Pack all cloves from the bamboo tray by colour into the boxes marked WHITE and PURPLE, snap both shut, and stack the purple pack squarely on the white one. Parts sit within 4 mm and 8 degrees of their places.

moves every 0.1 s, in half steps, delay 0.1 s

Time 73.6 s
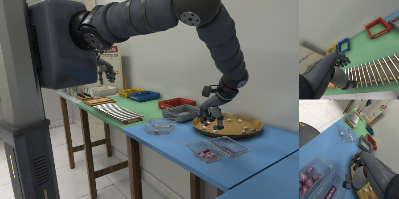C513 R553574450509599505449500586019t517523607i517570608m507544573r490541564l478540557e527480376 L440542571500600500434500425060t515490624i521416625m504416625r488415622l473413609e347490581

R540498592507474488500
R540500592509474489500r500499501
R540502592508476491500l500499501
R542502593508476491500
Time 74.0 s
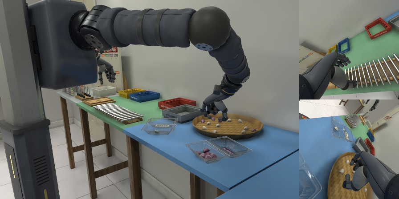C513 R563573471515598514434500575019t517523607i517570608m507544574r490541566l479540559e536493388 L440542571500600500434500425060t515490624i521416625m504416625r488415622l473413609e347490581

R541504590510474491500
R540508588510476491500e525540587
R537516584510478491500e521534592
R530524570508480492500
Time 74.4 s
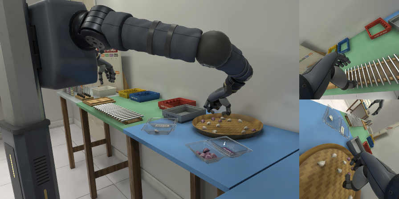C513 R573575494518595525419499559019t517523607i517570608m507544574r490540566l478539560e543506412 L440542571500600500434500425060t515490624i521416625m504416625r488415622l473413609e347490581

R523532552505486493500
R514532528504492495500
R506526511
R501516503
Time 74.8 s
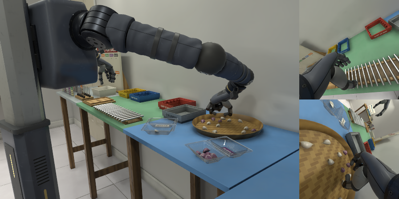C513 R577581503518594530414500551019t517523607i517570608m507544574r490540566l478539560e544511422 L440542571500600500434500425060t515490624i521416625m504416625r488415622l473413609e347490581

R500506500
hold
R500500500
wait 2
R500514500509500495500t501505500i501495500
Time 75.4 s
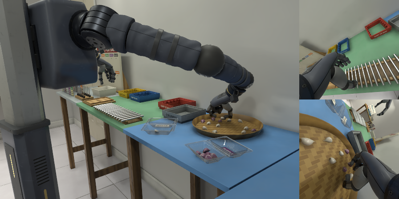C513 R577583504519593531414500551019t517523607i517570608m507544574r490540566l478539560e543512423 L440542571500600500434500425060t515490624i521416625m504416625r488415622l473413609e347490581

R500528500515500491500
R498526499512500492500i501495500
R500518500509500495500t500502500i500495500
R500510500i500495500
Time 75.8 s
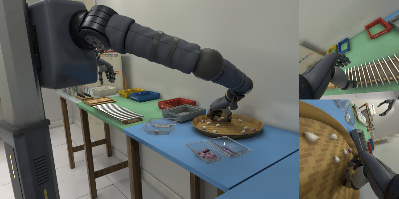C513 R578587504523590537414500551012t518527607i518565608m507544574r490540566l478539560e542515421 L440542571500600500434500425060t515490624i521416625m504416625r488415622l473413609e347490581

Rt500502500i500495500
Rt500503500i500495500
Rt500504500i500495501
Ri500498501
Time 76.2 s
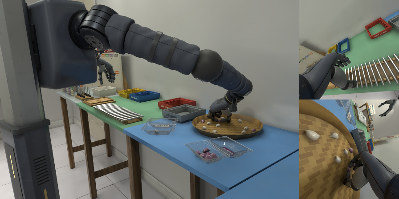C513 R577587504524589539414500551007t517530606i518560607m507544574r490540566l478539560e542515421 L440542571500600500434500425060t515490624i521416625m504416625r488415622l473413609e347490581

R501506498t500501499i500499499
Rt501503498i501497498m500500497r500500497l501501497
hold
R501498498t501503499i501495499m500500497r500500497
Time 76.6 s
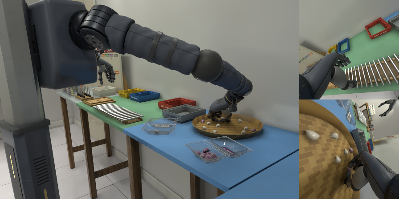C513 R577588504524589539414500551005t517532606i518560607m507544573r490540565l478539559e542515421 L440542571500600500434500425060t515490624i521416625m504416625r488415622l473413609e347490581

R501486498m500500497r500500497l501501498
R500468496m500500497l501500498
R497452488497504501500t499500500i500498499m500500497r500500497l500500498
R486448463494512504500r500501498
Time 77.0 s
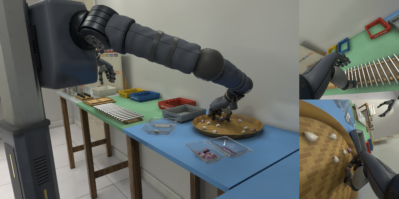C513 R578584504524589539414500551003t518533606i519558608m507544569r490540561l479540555e542514419 L440542571500600500434500425060t515490624i521416625m504416625r488415622l473413609e347490581

R476452435493518506500e495448417
R470466415490524509500t500502499i500498499m500500501r500501500
R469480408489526510500
R467492407489528510500t500504501i500496501m499500507r500499507l500499505
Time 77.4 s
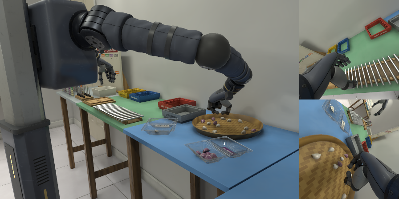C513 R573574491525592530422500562002t517533606i519556607m507544567r490541560l478540554e541503403 L440542571500600500434500425060t515490624i521416625m504416625r488415622l473413609e347490581

R467496407491528511500t500504501
R468498405490528513500t500504501i500496501
R468498405490528513500t500503500m500500502
R471500413493524512500t500504500
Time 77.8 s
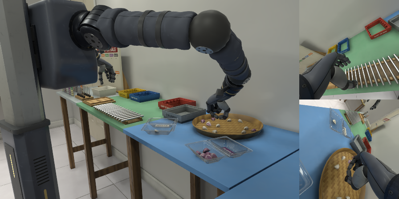C513 R566573470522596518437500578000t518538606i519553608m506544573r490540566l478539559e534492386 L440542571500600500434500425060t515490624i521416625m504416625r488415622l473413609e347490581

R484500452497514507500t500504500
R497500488499504502500t500500499i500498499
Rt501502498i501496498m500500498r500500498l501500499
R501500503l501500498
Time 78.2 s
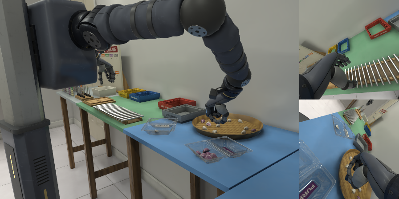C513 R562573458519597512446500584000t517540607i519552609m506543574r490540566l478539559e530484379 L440542571500600500434500425060t515490624i521416625m504416625r488415622l473413609e347490581

R500500515499494502500t500499500i500502499
R500500535498486505500t499491502i498512500m500500501r500501500l500500501
R504500561494478508500t499486500i498518500m500500502r500500501
R507500579492470509500t500487501i498515500
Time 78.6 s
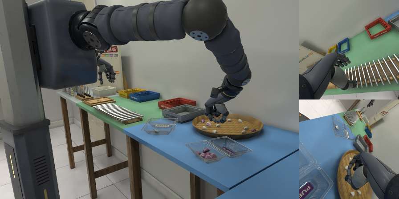C513 R562573461516598512442499582000t517537607i519555608m506543572r490540565l479539558e532487382 L440542571500600500434500425060t515490624i521416625m504416625r488415622l473413609e347490581

R504500589490466509500t500491501r500500501l500500501
R503502593490466509500t500496500
R503506593488466508500i500501500
R504512589488466508500t500500499
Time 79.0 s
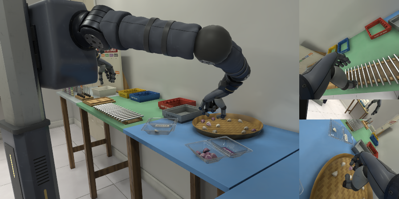C513 R562574480506599508424499565018t517523608i517570608m506543574r490540566l478539559e540502400 L440542571500600500434500425060t515490624i521416625m504416625r488415622l473413609e347490581

R503524578489470506500
R501536562491476505500e507524604
R499536537495486502500
R500530515498494499500
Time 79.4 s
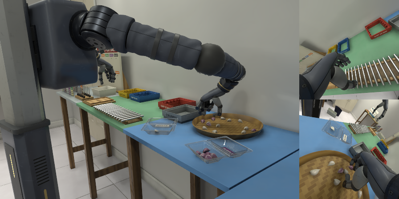C513 R563579497500600501412499547018t517524607i517570608m506543574r490540566l478539560e544511426 L440542571500600500434500425060t515490624i521416625m504416625r488415622l473413609e347490581

R499520502
R500510500
hold
hold
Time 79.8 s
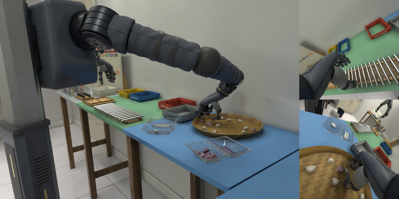C513 R563583499500600500410500544018t517524607i517570608m506543574r490540566l478539560e544513431 L440542571500600500434500425060t515490624i521416625m504416625r488415622l473413609e347490581

hold
hold
R499514497t500504500i500497500
R499528497t500505500i500495500
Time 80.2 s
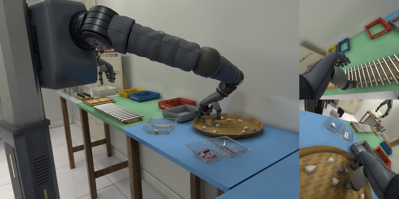C513 R563584499500600500410500544018t517524607i517570608m506543574r490540566l478539560e544513431 L440542571500600500434500425060t515490624i521416625m504416625r488415622l473413609e347490581

R501528498i500495500
R500518500i500495500
Rt500502500i501495500
Ri500495501
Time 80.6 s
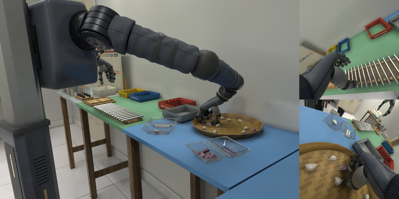C513 R563588499500600500410500544010t517528607i518564607m506543574r490540566l478539560e543516432 L440542571500600500434500425060t515490624i521416625m504416625r488415622l473413609e347490581

R501506498t500503500i500495501
Rt500503499i500495500
Rt500504499i500495500
Rt500500499i500499499
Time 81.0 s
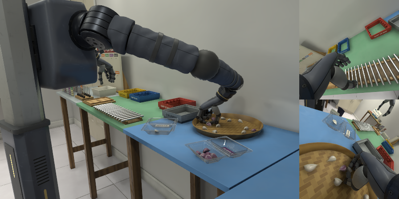C513 R562588499500600500410500544005t517531607i518559608m506543574r490540566l478539560e543516432 L440542571500600500434500425060t515490624i521416625m504416625r488415622l473413609e347490581

Rt501502498i501497498m500500498r500500498l501500498
Rt501503498m500500497r500500497
R501496498i501496499m500500497r500500497l501500497
R501486498m500500497r500500497
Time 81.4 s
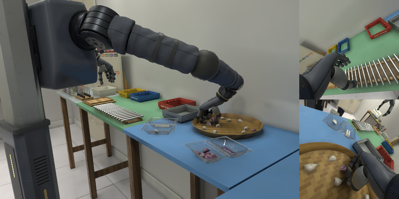C513 R563588499500600500410500544004t518532606i519560607m506543572r490540564l479539558e543516432 L440542571500600500434500425060t515490624i521416625m504416625r488415622l473413609e347490581

R499468497m500500497r500500497l501500497
R491452496t500501500m500500497r500500497
R464446493500502500500
R435448484500504500500m500500497r500500497l500501498
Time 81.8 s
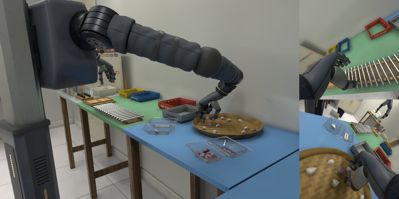C513 R561581498500600500410500544004t518533606i519560608m506543568r490540560l480539554e544513429 L440542571500600500434500425060t515490624i521416625m504416625r488415622l473413609e347490581

R416464478500506500500e500472430
R406478476499506502500
R401490476501506503500i500495497m500501498r499501499l500501499
R401498476501506503500
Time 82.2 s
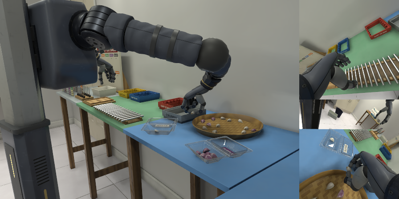C513 R539574493501600500413501549004t518533606i518560608m506544565r490540558l479540552e543507411 L440542571500600500434500425060t515490624i521416625m504416625r488415622l473413609e347490581

R401502476499506502500
R401506476500506500500r500502499l500501499
R405512478502506501500
R413520479
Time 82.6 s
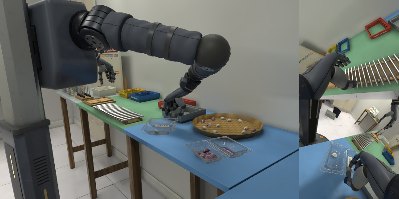C513 R520575488501600500415501552004t518533606i518559608m506544564r490542557l478541552e541506404 L440542571500600500434500425060t515490624i521416625m504416625r488415622l473413609e347490581

R435534484499504502500
R458542490
R480540496
R495532498
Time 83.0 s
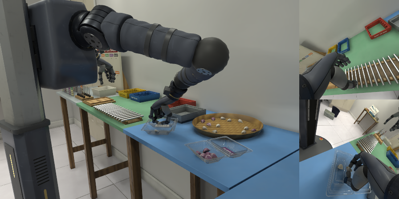C513 R508582485500600500416500554004t518533606i518559608m506544564r490542557l478542551e539508401 L440542571500600500434500425060t515490624i521416625m504416625r488415622l473413609e347490581

R500518500
hold
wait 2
R500498500t500501500i501497499
R500496500t500499500i500499500
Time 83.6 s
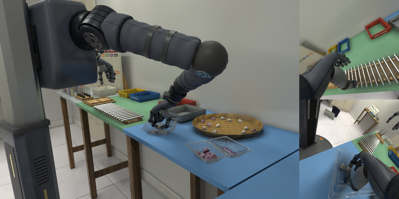C513 R507585485500600500416500554004t518533606i518559608m506544564r490542557l478542551e539510402 L440542571500600500434500425060t515490624i521416625m504416625r488415622l473413609e347490581

Rt500498500i500502500
R500494500t500497500i499503500
R503478499500502500500t500496501i499504500
R506462501500504500500t499492500i499509500m500499503r500499502l500499502e505474489
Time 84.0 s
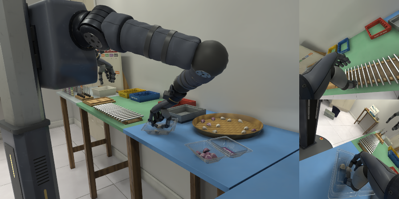C513 R507585485500600500416500554007t518531606i518561608m506544564r490542557l478542551e539509402 L440542571500600500434500425060t515490624i521416625m504416625r488415622l473413609e347490581

R525456502500516500500t499494500m500500506l501498503
R543456506500530500500m500499507r500499506l501498505
R554470506500536500500m500500506r500500504l500499504
R556484507500538500500m500500504r500500503
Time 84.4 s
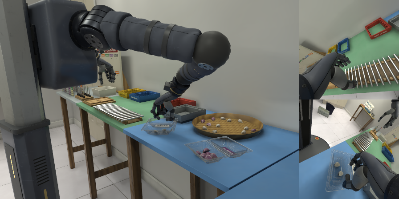C513 R513576486500600500423500564018t517523607i517570608m506544570r490541560l479540554e539503398 L440542571500600500434500425060t515490624i521416625m504416625r488415622l473413609e347490581

R558494508500538500500r500500502l500500502
R558498508500538500500r500500502
R557500505500538500500m500500501r500500502l500500502
R557500505500538500500
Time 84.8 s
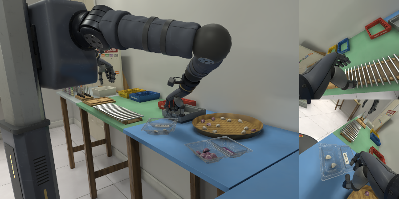C513 R526573488500600500445500584019t517523607i517570608m506544574r490541564l478539558e538500395 L440542571500600500434500425060t515490624i521416625m504416625r488415622l473413609e347490581

R559500506501538498500r500499501l501500501
R558500508501538498500r500499501
R558500508500538500500
R558500508500538500500
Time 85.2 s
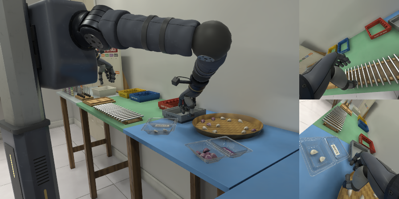C513 R538573489500600500471500596019t517523607i517570608m506543574r490540565l479539559e538498393 L440542571500600500434500425060t515490624i521416625m504416625r488415622l473413609e347490581

R558500508501538498500
R556502507501538498500
R556508507500538500500
R553514508500538500500
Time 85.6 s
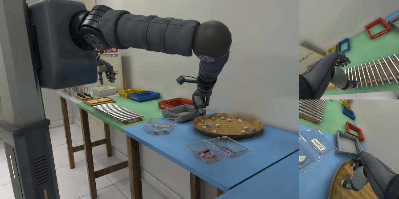C513 R551574491500600500500500600019t517523607i517570608m506543574r490540566l479539559e538498393 L440542571500600500434500425060t515490624i521416625m504416625r488415622l473413609e347490581

R548526506500532500500
R538534503500526500500
R523536502499516497500
R511530500499506497500
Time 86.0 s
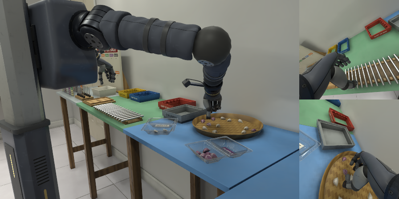C513 R561579492499600500525500597019t517523607i517570608m506543574r490540566l479539559e539502396 L440542571500600500434500425060t515490624i521416625m504416625r488415622l473413609e347490581

R502518501500502500500
R500508500
hold
hold
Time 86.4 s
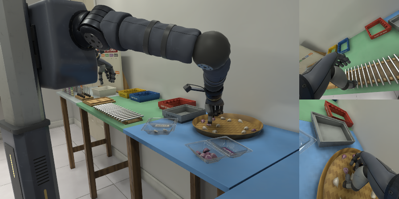C513 R563583492500600500528500596019t517523607i517570608m506543574r490540566l479539559e539504398 L440542571500600500434500425060t515490624i521416625m504416625r488415622l473413609e347490581

hold
R500514500t501505500i501495500
R500526500
R498526499i500494500e502506510
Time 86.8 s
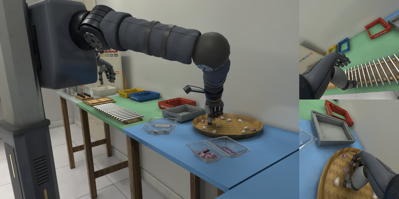C513 R563586492500600500528500596015t517526607i517568608m506543574r490540566l479539559e539505398 L440542571500600500434500425060t515490624i521416625m504416625r488415622l473413609e347490581

R500518500t500502500i500495500
R500508500i501494500
Rt500502500i501495500
Rt500503500i501495500
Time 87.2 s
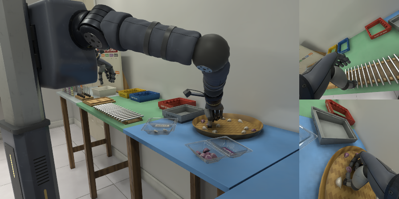C513 R563588493500600500528500596008t518529607i518561608m506543574r490540566l479539559e539506399 L440542571500600500434500425060t515490624i521416625m504416625r488415622l473413609e347490581

Rt500500499i500499499
Rt500503498i500498498m500500498r500500498l500500499
Ri500497498m500500497r500500497l500500497
Rt500504499i500496499m500500497r500500497
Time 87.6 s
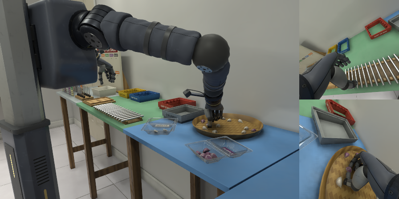C513 R563588492500600500528500596006t517530606i518560607m506544573r490540565l479539559e539506399 L440542571500600500434500425060t515490624i521416625m504416625r488415622l473413609e347490581

Rm500500497r500500497l501500497
R502494501t500503499i500497499m500500497r500500497
R500484500i500497500m500500497r500500497l500501498
R499464497500502500500t501503499i501496500m500500497r500500497l500500498
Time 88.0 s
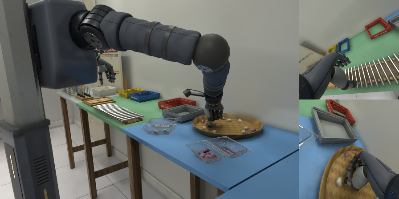C513 R563588492500600500528500596003t517533606i519557606m507544569r490540561l479540555e539505399 L440542571500600500434500425060t515490624i521416625m504416625r488415622l473413609e347490581

R498450490500504500500i501496499m500500497r500501498l500500498
R491446466500514500500t501503498i501495498m500500497r500501498l500501498
R484450436500526500500t500504498
R479464419500532500500m500501498r499501499l500501499
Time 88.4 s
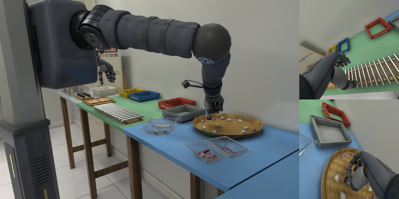C513 R561578487500600500535500594002t518533606i519557607m507544565r491541558l479541553e538500394 L440542571500600500434500425060t515490624i521416625m504416625r488415622l473413609e347490581

R476480415500534500500
R476492415500536500500
R476496415499536502500r500502499
R477500413501536503500
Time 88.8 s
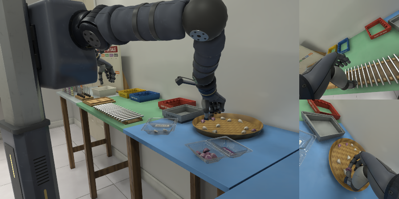C513 R556573468501600500558500581002t518533607i519556607m507545564r490541557l478541552e531486381 L440542571500600500434500425060t515490624i521416625m504416625r488415622l473413609e347490581

R477500413500536500500
R477500413500536500500e464456469
R479500414500536500500
R479500414500536500500
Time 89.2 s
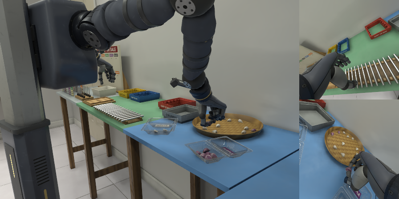C513 R551573449500600500578500563002t518533607i519556607m507545564r490543557l478541552e524474373 L440542571500600500434500425060t515490624i521416625m504416625r488415622l473413609e347490581

R477502413499536502500
R477502413499538502500
R479504414500536500500
R479508414500534500500
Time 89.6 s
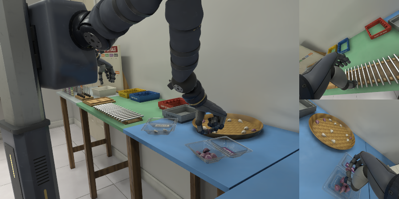C513 R546573430500600500592500539002t518533607i519556607m507545564r490543557l478541552e515466368 L440542571500600500434500425060t515490624i521416625m504416625r488415622l473413609e347490581

R479514419500534500500
R483526434499528502500
R488536453499520502500
R495536476
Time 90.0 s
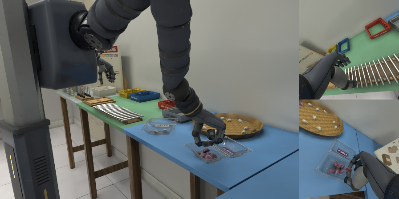C513 R542578414500600500599500517002t518533607i519556607m507545564r490543557l478541552e508464364 L440542571500600500434500425060t515490624i521416625m504416625r488415622l473413609e347490581

R499530493498502499500
R500518500
hold
R500500500500500500500
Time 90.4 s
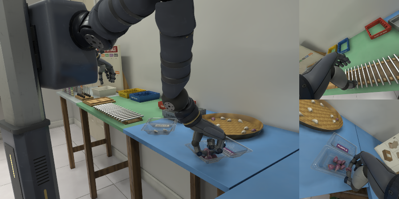C513 R542583412500600500599500514002t518533607i519556607m507545564r490543557l478541552e511468365 L440542571500600500434500425060t515490624i521416625m504416625r488415622l473413609e347490581

hold
Rt500503498i500497499
R499498502t500501500i500499500
Rt500499500i500501500
R500496500t500497500i500502499
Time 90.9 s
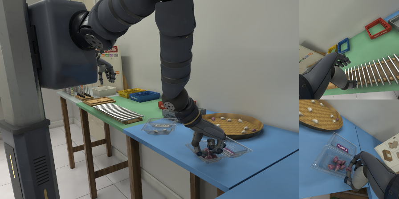C513 R542583412500600500599500514002t518533607i519557608m507545564r490543557l478541552e511468365 L440542571500600500434500425060t515490624i521416625m504416625r488415622l473413609e347490581

R500494500t500496500i500503499
R501482503t500496500i500504500
R502468510t499491501i498511501m500499505r500500503l500500502
R512462538500504500500t499494501m500499507r500498506l500499503
